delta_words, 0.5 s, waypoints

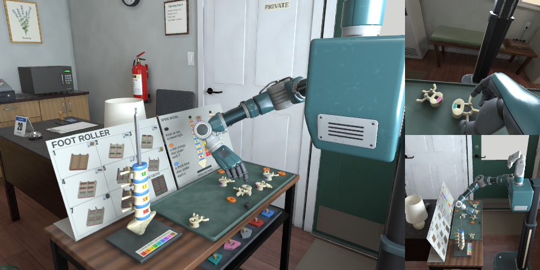R 139 445 1016, 36 90 22, 52 0 -85, 33, tips 15 14 124, 15 79 126, 7 44 74, -10 40 66, -21 39 60. Base. Camera 522, 0 27 96, 100 1 0

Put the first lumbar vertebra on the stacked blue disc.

R right 26 down 43 away 8 tipaway 0 close 1t500500500i500500500m500500500r500500500l500500500 B500500500
